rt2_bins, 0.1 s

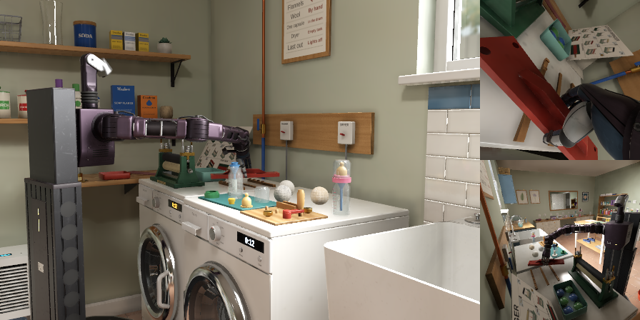R 601 -327 913, 20 -16 -97, 61 79 -1, 52, tips 13 7 105, 19 72 105, 4 72 105, -10 72 102, -23 66 92. Base. Camera -806 -1667 1157, 71 69 -9, 70 -72 0

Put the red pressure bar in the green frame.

0 128 132 131 128 128 124 135 128 128 128 128 128 128 128 128 128 128 128 128 128 128 128 128 128 128
